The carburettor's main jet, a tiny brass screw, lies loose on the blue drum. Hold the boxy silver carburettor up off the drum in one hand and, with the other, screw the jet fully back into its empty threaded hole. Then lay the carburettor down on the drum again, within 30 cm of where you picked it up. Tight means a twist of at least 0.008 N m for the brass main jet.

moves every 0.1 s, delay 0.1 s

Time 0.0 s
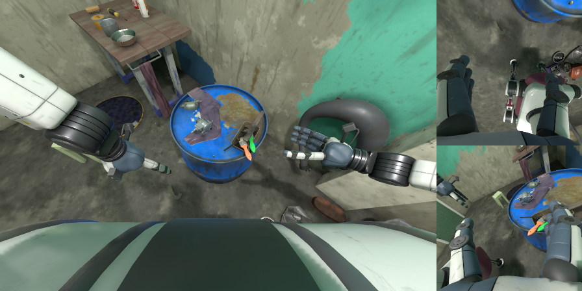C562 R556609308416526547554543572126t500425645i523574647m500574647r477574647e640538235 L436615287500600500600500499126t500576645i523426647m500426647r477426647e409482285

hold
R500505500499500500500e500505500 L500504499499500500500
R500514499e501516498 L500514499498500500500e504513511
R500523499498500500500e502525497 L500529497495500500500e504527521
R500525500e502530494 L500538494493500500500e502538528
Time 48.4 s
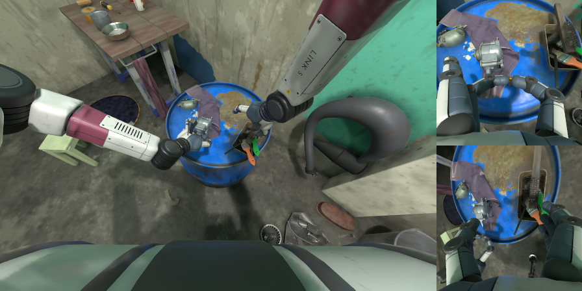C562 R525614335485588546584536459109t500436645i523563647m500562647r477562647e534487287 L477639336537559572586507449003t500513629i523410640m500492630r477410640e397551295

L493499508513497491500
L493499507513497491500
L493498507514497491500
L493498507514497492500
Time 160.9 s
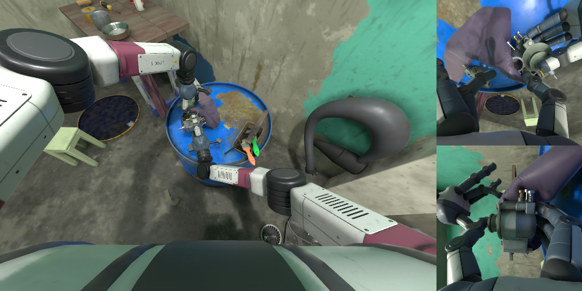C562 R468642354472485595496599515079t500451645i523549646m500549646r477548646e539602269 L466631368498600503461502408045t500532645i523397629m500469646r477400632e427543305

L499496500
L499495500501497500500
L495493501501480499500
L490492502501462498500
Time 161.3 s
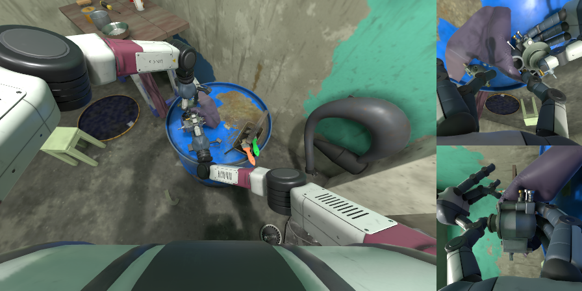C562 R468642354472484595496599515079t500451645i523549646m500548646r477548646e539602269 L465630368498600504466503406045t500532645i523397629m500469646r477400632e425541305

L487494501501453498500
L486497499501452499500
L487499496500452499500
L488500493500452498500
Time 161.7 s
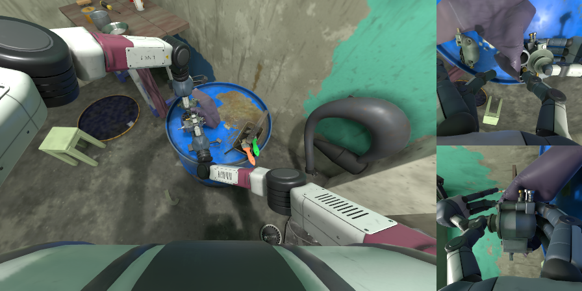C562 R468642354472484595496599515079t500451645i523549646m500548646r477548646e539602269 L460628368498600504533504406045t500532645i523397629m500469646r477400632e421539304

L489500492501452498500
L492499490501452498500
L494500488501451499500e491488498
L495500487501451499500e493487498
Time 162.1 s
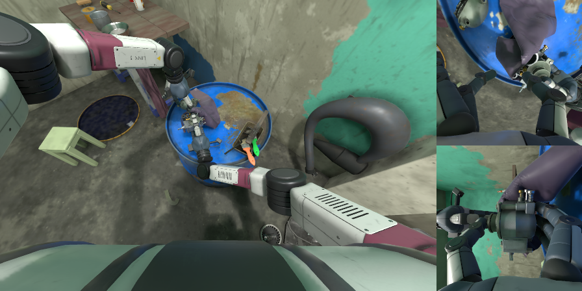C562 R468642354472484595496599515079t500451645i523549646m500548646r477548646e539602269 L456628365498600504587503451045t500532645i523397629m500469646r477400632e416535303

L497500487500452498500e493488498
L499500487500452498500
L502501487500452499500
L505499488501452499500
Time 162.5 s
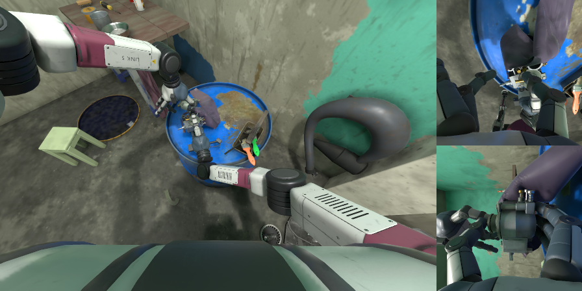C562 R468642354472484595496599515079t500451645i523549646m500548646r477548646e539602269 L455628359498600503598501521045t500532645i523397629m500469646r477400632e413530302

L507499488501452498500
L507500490501455498500
L505500493500471499500
hold
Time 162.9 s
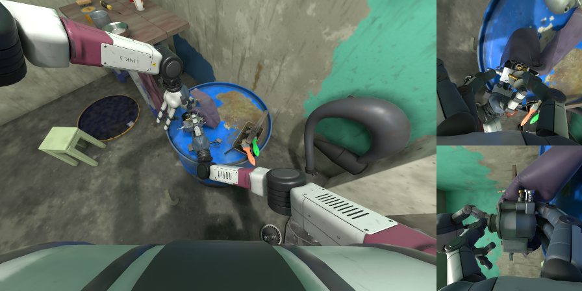C562 R468642354472484595496599515079t500451645i523549646m500548646r477548646e539602269 L457628354498600503565499576045t500532645i523397629m500469646r477400632e414527302

hold
L500500500500500500500
hold
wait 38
L501503501
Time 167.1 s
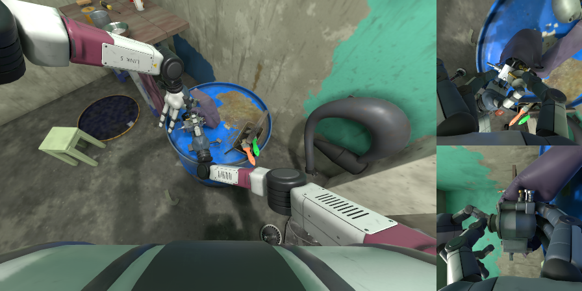C562 R468642354472484595496599515079t500451645i523549646m500548646r477548646e539602269 L458628354498600503561499579045t500532645i523397629m500469646r477400632e414527303

L501507501
L500508500
L500506500
hold
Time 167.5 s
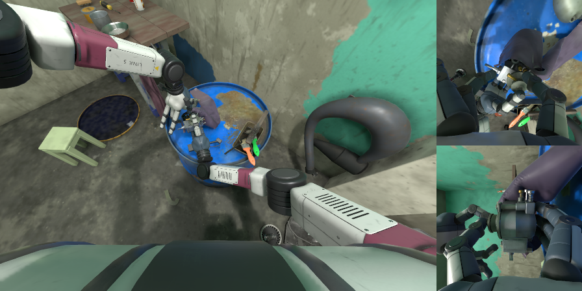C562 R468642354472484595496599515079t500451645i523549646m500548646r477548646e539602269 L458631354498600503561499579045t500532645i523397629m500469646r477400632e415529303

hold
L499500499501500500500
hold
hold
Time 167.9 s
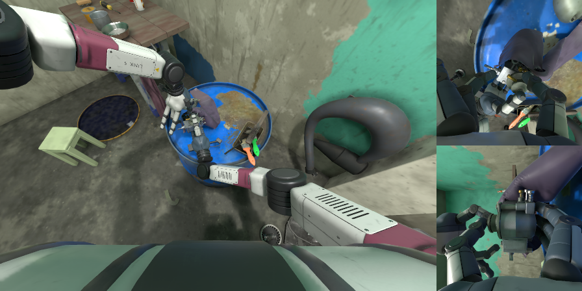C562 R468642354472484595496599515079t500451645i523549646m500548646r477548646e539602269 L458631354498600504561498579045t500532645i523397629m500469646r477400632e415529303

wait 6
L500500500
L500501500
L500502500
L500502501500503500500
Rm500480498 L498502502499510500500
L497501503499516501500
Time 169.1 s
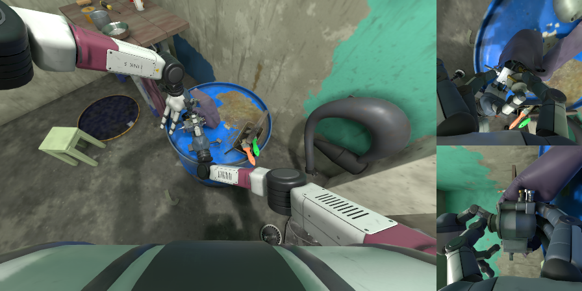C562 R468642354472485595496599515079t500451645i523549646m500549646r477548646e539602269 L458632355499600504564498577044t500532645i523397629m500469646r477400632e415530303

L496501503500519501500
L496501503500520501500
L496501504499520501500t500502501
L497502504499519501500
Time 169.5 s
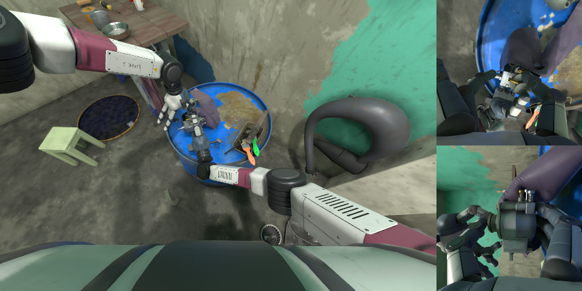C562 R468642354472485595496599515079t500451645i523549646m500549646r477548646e540602269 L456632356499600504583499556044t500531645i523397629m500469646r477400632e414531303

L497502504500519501500
L497501505500520501500
Ri500479498 L498501505499520501500
L498502505499519501500
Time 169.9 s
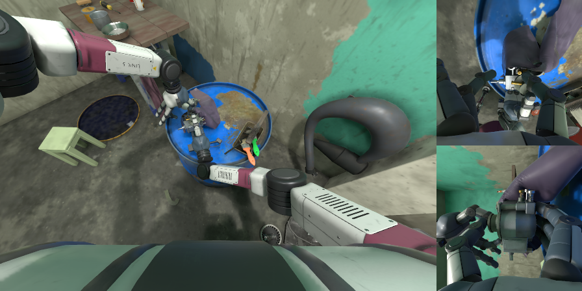C562 R468642354472485595496599515079t500451645i523549646m500549646r477548646e540602269 L455632359499600504595500531044t500532645i523397629m500469646r477400632e413533303

L499502505500519501500
L499501505500520502500t500502500
L500501505500520502500
L500502505500519501500
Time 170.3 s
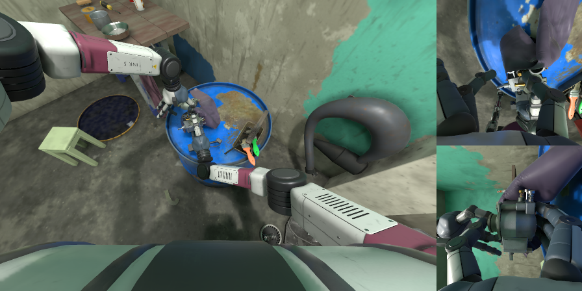C562 R468642354472485595496599515079t500451645i523549646m500549646r477548646e540602269 L455632361499600503600501502045t500532645i523397629m500469646r477400632e414535303

L500502505500519501500
L501502505500520501500t500502501
L502502505500520502500
L502502505500519502500t500502501
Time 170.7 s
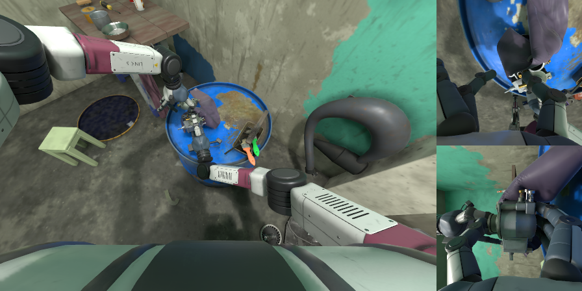C562 R468642354472485595496599515079t500452645i523549646m500549646r477548646e540602269 L455632363499600504597502474045t500532645i523397629m500469646r477400632e415537303

L502501505500519501500
L502502504500520501500
L502502504500520502500
L503502504500520502500
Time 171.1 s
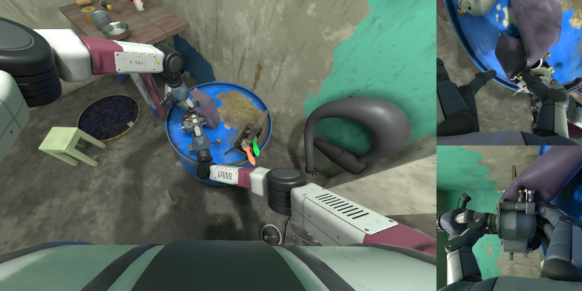C562 R468642354472485595496599515079t500452645i523549646m500549646r477548646e540602269 L456632365499600503585502448045t500532645i523397629m500469646r477400632e417539303

L504502504500519501500
L504502504500519501500
L504502503500520501500
L504502503500520501500
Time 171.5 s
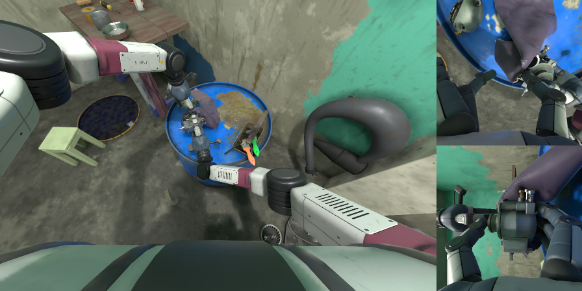C562 R468642354472485595496599515079t500452645i523549646m500549646r477548646e540602269 L457631367499600503567503426045t500533645i523397629m500469646r477400632e420541304

L504502503500519501500
L505502502500519502500
L505502502501520502500
L505502502501520501500t500501500
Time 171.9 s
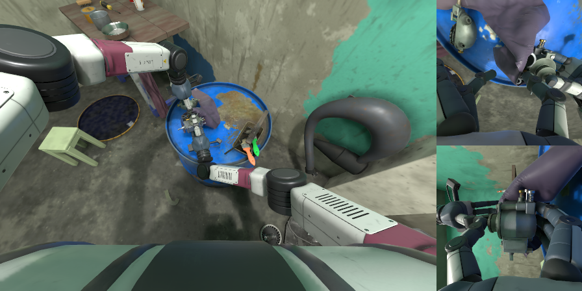C562 R468642354472485595496599515079t500452645i523549646m500549646r477548646e540602269 L459631368499600503543503410045t500533645i523397629m500469646r477400632e422542304

L505502501500520501500
L505502501500519501500
L505502501500519501500
L505502500500520501500
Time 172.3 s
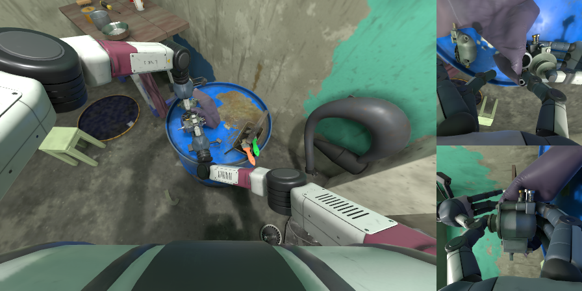C562 R468642354472485595496599515079t500452645i523549646m500549646r477548646e540602269 L461631369499600503516503401046t500533645i523397629m500469646r477400632e425543304

L506502500501520501500
L505502500501520501500
L505502499500519500500
L505502499500519500500
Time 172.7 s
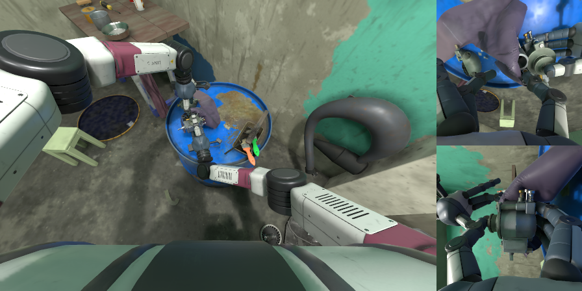C562 R468642354472485595496599515079t500452645i523549646m500549646r477548646e539602269 L464632369498600503487503401046t500533645i523397629m500469646r477400632e426544304

L506502499500520501500t500500501
L505502498500518501500
L502502498501510500500t500499500
L500502499501503500500
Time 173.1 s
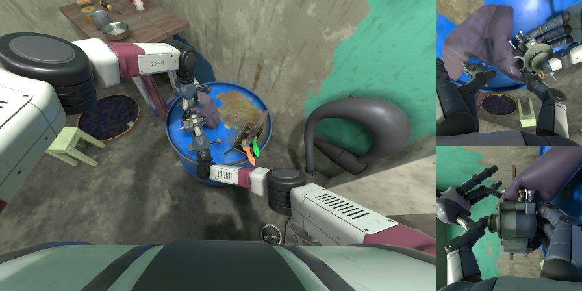C562 R468642354472485595496599515079t500452645i523549646m500549646r477548646e539602269 L466632369498600503462502407046t500533645i523397629m500469646r477400632e427544304

hold
hold
hold
hold
hold
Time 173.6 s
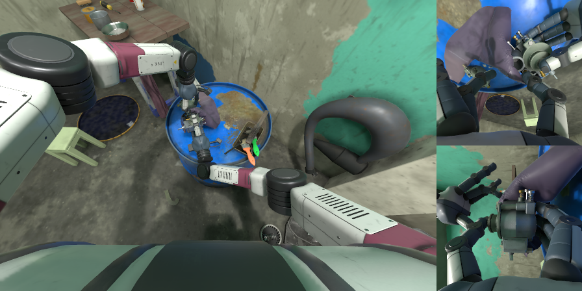C562 R468642354472485595496599515079t500452645i523549646m500549646r477548646e540602269 L466632368498600503461502408045t500532645i523397629m500469646r477400632e427544304

hold
Lt500499500
L500499500
L499498500
L499497500
L500496500
L497494500501490500500
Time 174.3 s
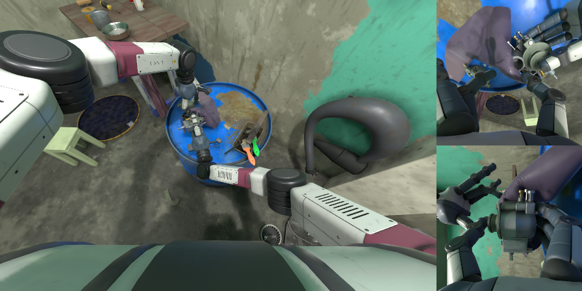C562 R468642354472484595496599515079t500451645i523549646m500548646r477548646e539602269 L466631368498600503461502408045t500532645i523397629m500469646r477400632e426543304

L492492501501470499500
L488493501501456498500
L486496499501452498500
L487498497501452498500
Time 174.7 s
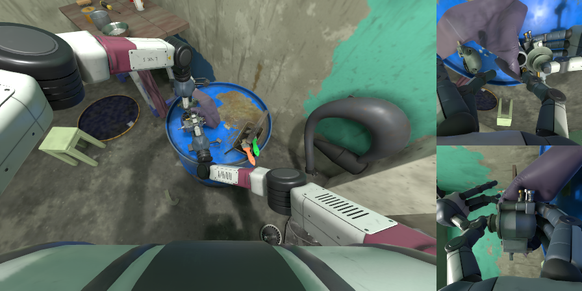C562 R468642354472484595496599515079t500451645i523549646m500548646r477548646e539602269 L461628369498600504516504401044t500532645i523397629m500469646r477400632e422541304

L488499496500452498500
L489500493500452498500
L490501491501452499500
L492500489501452499500
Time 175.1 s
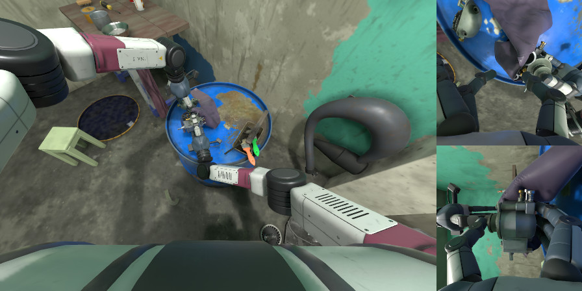C562 R468642354472484595496599515079t500451645i523549646m500548646r477548646e539602269 L456628366498600504577504436044t500532645i523397629m500469646r477400632e417538303

L494499488501452498500
L496500487500451498500e491488498
L498500487500451498500
L501500487500452498500
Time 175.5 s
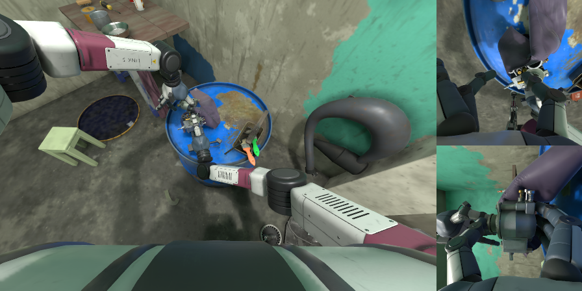C562 R468642354472484595496599515079t500451645i523549646m500548646r477548646e540602269 L454628360498600503600502503044t500532645i523397629m500469646r477400632e412533302

L503499487501452498500
L506500487501452499500
L508500489500452499500
L507500492500462499500
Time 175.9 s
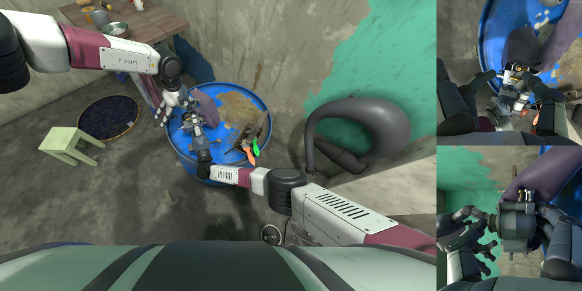C562 R468642354472484595496599515079t500451645i523549646m500548646r477548646e540602269 L457628355498600503574499568044t500532645i523397629m500469646r477400632e412530302

L503500496500481499500
hold
hold
hold
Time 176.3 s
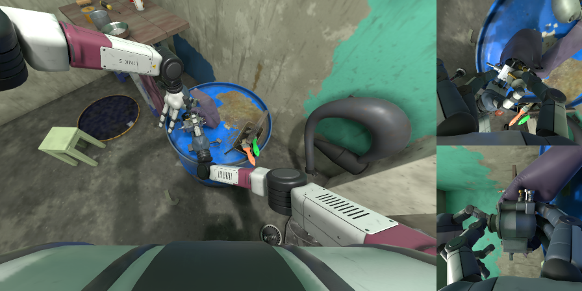C562 R468642354472484595496599515079t500451645i523549646m500548646r477548646e540602269 L457628354499600503562498579044t500532645i523397629m500469646r477400632e412529302

hold
hold
hold
hold
hold
hold
hold
hold
hold
Rm500480499
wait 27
L501503500
L501506500
L501507500
L500505500
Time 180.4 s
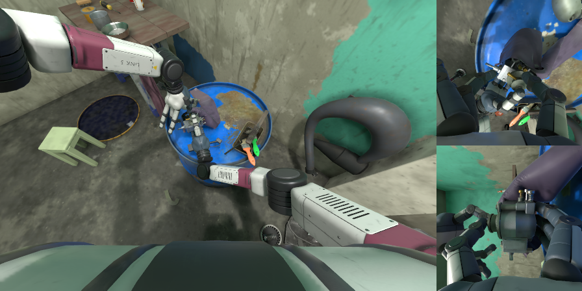C562 R468642354472484595496599515079t500451645i523549646m500548646r477548646e540602269 L458630354498600503562499579044t500532645i523397629m500469646r477400632e413530302

hold
L500501499
hold
hold
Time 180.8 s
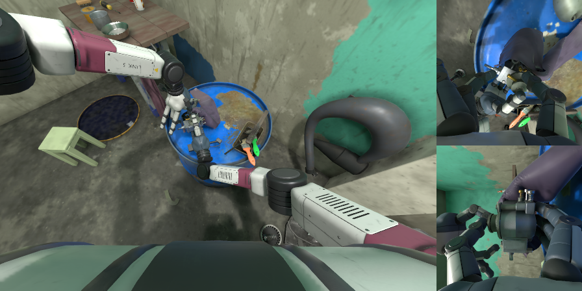C562 R468642354472484595496599515079t500451645i523549646m500548646r477548646e540602269 L458631354499600503562498579044t500532645i523397629m500469646r477400632e413531302

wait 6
L500500500
L500501500
L500502500
L499502500500503500500t500501500
L498502501500510501500
L497501503500516501500
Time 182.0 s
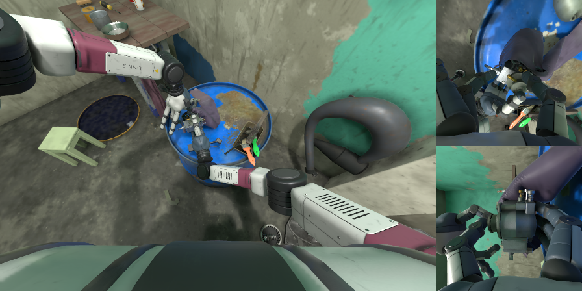C562 R468642354472485595496599515079t500451645i523549646m500548646r477548646e540602269 L458632354499600503564498577044t500532645i523397629m500469646r477400632e413532302

L496501504500519501500
L496501504500520501500
L497501504499520501500
L497501505499520501500
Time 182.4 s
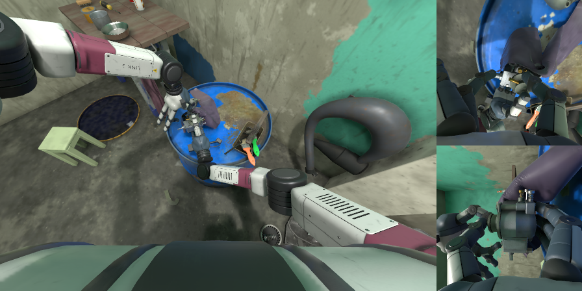C562 R468642354472485595496599515079t500451645i523549646m500549646r477548646e540602269 L456632356499600504583499556044t500532645i523397629m500469646r477400632e412533302

L497502505500520501500t500502501
L498502504500519501500
L498501504500519501500
L499501505500520501500
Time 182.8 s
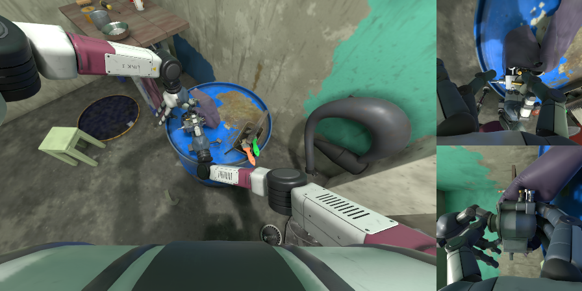C562 R468642354472485595496599515079t500451645i523549646m500549646r477548646e540602269 L455632358499600504595500531044t500531645i523397629m500469646r477400632e412535302

L499502506499520501500
L500502505499520502500
L500502505500520502500
L500501505500519501500t500503501
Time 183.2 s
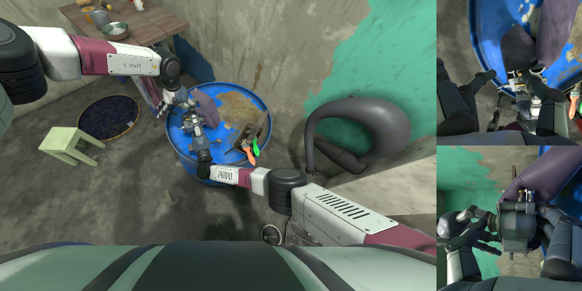C562 R468642354472485595496599515079t500452645i523549646m500549646r477548646e540602269 L455631360499600503600501502044t500531645i523397629m500469646r477400632e413536302

L501502505500519501500
L501502505500520501500
L502502505500520501500
L502502505500519501500
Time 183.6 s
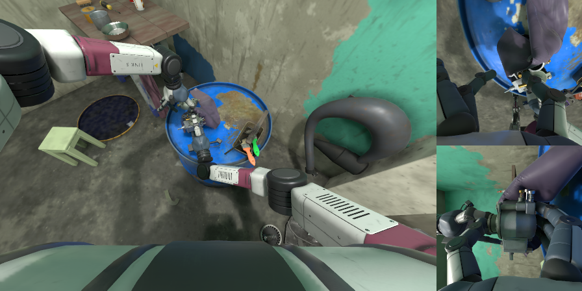C562 R468642354472485595496599515079t500452645i523549646m500549646r477548646e540602269 L455631363499600504596502473045t500532645i523397629m500469646r477400632e414538303

L502502504500519502500
L503501504500520502500
L503502504500520501500
L504502504500520501500
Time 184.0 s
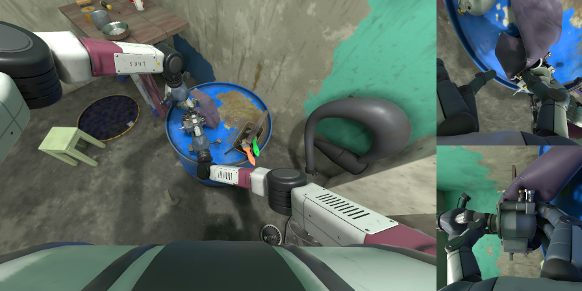C562 R468642354472485595496599515079t500452645i523549646m500549646r477548646e540602269 L456631365499600503585503447045t500532645i523397629m500469646r477400632e416540303

L504502504500520501500
L504502504500519502500
L504502503500519501500
L505502503500520501500
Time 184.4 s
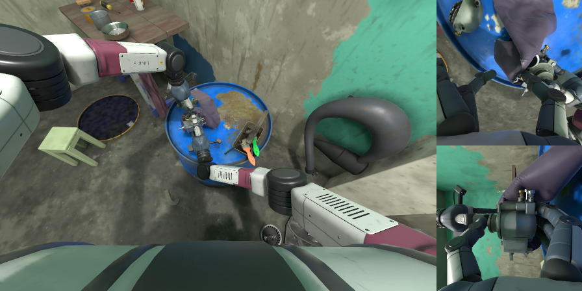C562 R468642354472485595496599515079t500452645i523549646m500549646r477548646e540602269 L457631367499600503567503426045t500532645i523397629m500469646r477400632e419542303

L505502502500520501500t500502500
L505501502501519501500
L505501502501519501500
L505502502500520501500t500501500
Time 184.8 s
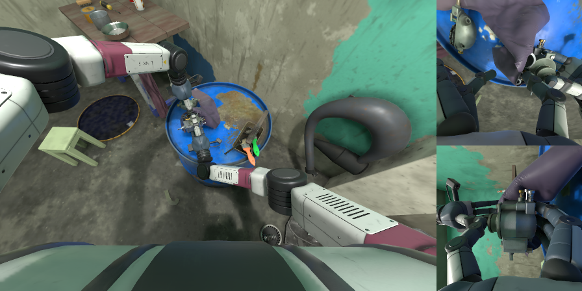C562 R468642354472485595496599515079t500451645i523549646m500549646r477548646e540602269 L459631368499600504543504410046t500533645i523397629m500469646r477400632e421543304

L506502501500520501500
L505502501500520501500
L505501501500520501500
L506501501500519501500
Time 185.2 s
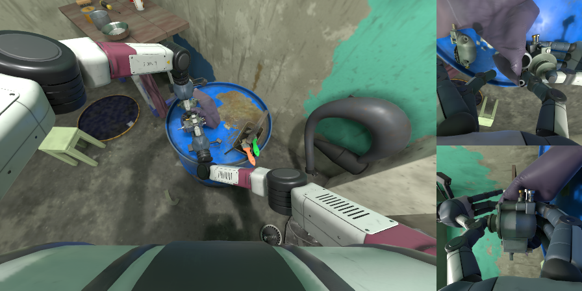C562 R468642354472485595496599515079t500452645i523549646m500549646r477548646e540602269 L462632369499600503515503401046t500533645i523397629m500469646r477400632e424544304

L506502500500519501500
L506502499500520501500
L506502499500520501500t500500501
L506502499500519500500
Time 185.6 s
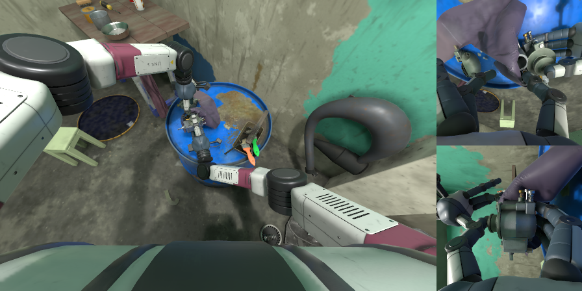C562 R468642354472485595496599515079t500452645i523549646m500549646r477548646e540602269 L464632369498600503486503401046t500533645i523397629m500469646r477400632e426545304

L505501498500519500500
L504502498501517500500
L503502499
L501502500500503500500t500499500
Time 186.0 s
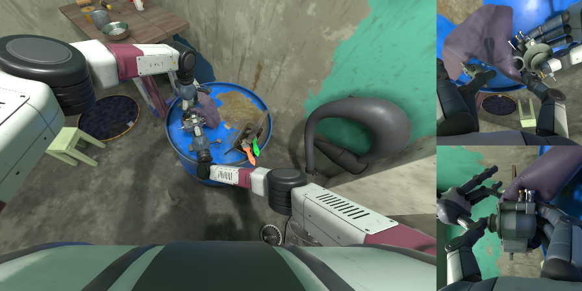C562 R468642354472485595496599515079t500452645i523549646m500549646r477548646e540602269 L466632368499600503462503408045t500533645i523397629m500469646r477400632e426545304

hold
hold
L500501500501500500500
Lt500500499
L500502500
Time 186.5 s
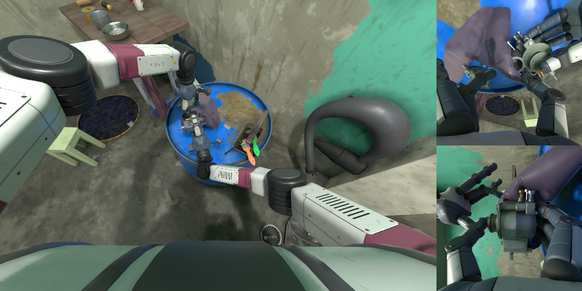C562 R468642354472485595496599515079t500452645i523549646m500549646r477548646e540602269 L466632368499600503461502408045t500532645i523397629m500469646r477400632e426545304

hold
L500499500500500500500t500499500
hold
L500498500502500500500
L500497499
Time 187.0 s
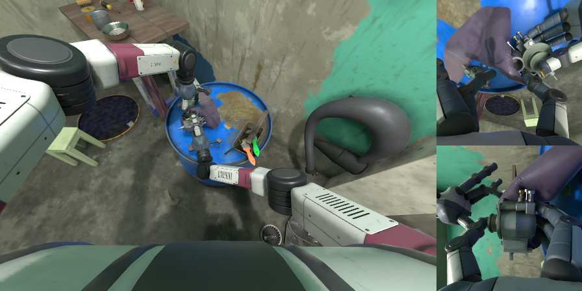C562 R468642354472484595496599515079t500451645i523549646m500549646r477548646e540602269 L466631368499600503461502408045t500533644i523397629m500469646r477400632e426545304

L500496500501499500500t500499501
L496493501500484500500
L491489502500465499500
L487491501501454498500
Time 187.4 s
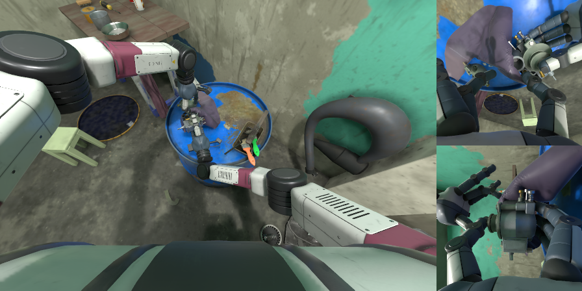C562 R468642354472484595496599515079t500451645i523549646m500548646r477548646e540602269 L465629368498600504477503403045t500532645i523397629m500469646r477400632e424542304

L487497499501452498500
L487500496501452499500
L487499494500452499500
L489499492501452498500
